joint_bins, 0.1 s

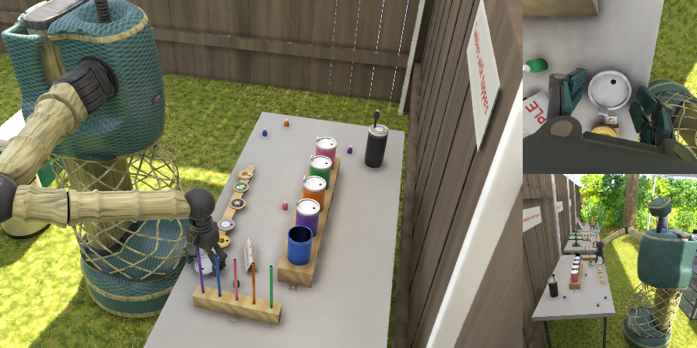R joints 110 78 53 120 85 73 -36, 575 -449 24, 1 0 -100, -98 21 0, 82. Torso joints 562. Base. Camera 1065 -1313 1147, -27 73 -63, 94 34 -1

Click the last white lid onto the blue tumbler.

128 128 128 128 128 128 128 133 128 128 128 128
